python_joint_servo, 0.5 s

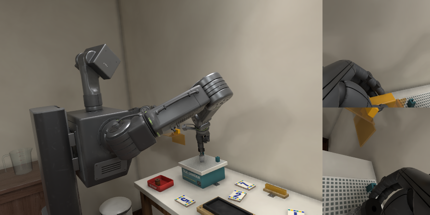R joints 117 25 -127 102 91 -28 30, 535 -15 955, 0 -1 -100, 67 74 0, 24, tips 13 20 104, 20 56 105, 5 57 105, -8 36 47, -18 35 43. L joints 55 65 -49 112 85 -45 56, 539 180 1023, 1 -74 -67, -100 0 0, 11, tips 13 -27 104, 19 -51 105, 5 -51 105, -9 -36 47, -18 -35 43. Torso joints 686. Base. Camera -194 -845 1321, 53 84 -13, 83 -54 -10
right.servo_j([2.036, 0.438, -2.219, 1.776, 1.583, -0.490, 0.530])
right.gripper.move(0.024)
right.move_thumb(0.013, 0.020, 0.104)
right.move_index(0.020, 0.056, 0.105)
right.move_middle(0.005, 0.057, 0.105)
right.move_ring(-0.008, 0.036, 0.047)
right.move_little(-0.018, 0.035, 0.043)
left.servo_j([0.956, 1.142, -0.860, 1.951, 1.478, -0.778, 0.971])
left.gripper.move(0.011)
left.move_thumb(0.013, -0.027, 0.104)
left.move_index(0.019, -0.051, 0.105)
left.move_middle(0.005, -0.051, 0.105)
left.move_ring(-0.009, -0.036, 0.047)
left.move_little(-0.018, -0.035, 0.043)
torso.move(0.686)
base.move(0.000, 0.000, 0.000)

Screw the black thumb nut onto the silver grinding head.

right.servo_j([1.968, 0.454, -2.175, 1.770, 1.500, -0.516, 0.562])
right.gripper.move(0.010)
right.move_thumb(0.013, 0.033, 0.101)
right.move_index(0.019, 0.051, 0.104)
right.move_middle(0.005, 0.051, 0.103)
right.move_ring(-0.009, 0.035, 0.047)
right.move_little(-0.018, 0.034, 0.043)
left.servo_j([0.957, 1.141, -0.860, 1.951, 1.479, -0.779, 0.971])
left.gripper.move(0.000)
left.move_thumb(0.014, -0.041, 0.100)
left.move_index(0.019, -0.043, 0.102)
left.move_middle(0.005, -0.044, 0.102)
